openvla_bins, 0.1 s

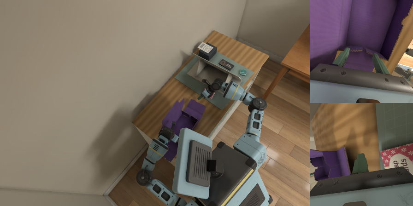R 360 -40 1662, -47 47 75, 59 -46 66, 0. L 131 256 1521, 23 29 93, 80 48 -35, 69. Base. Camera 1562, -16 -43 -89

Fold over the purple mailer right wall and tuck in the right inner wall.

128 131 132 128 128 128 1 128 128 128 128 128 128 166 128 128 128
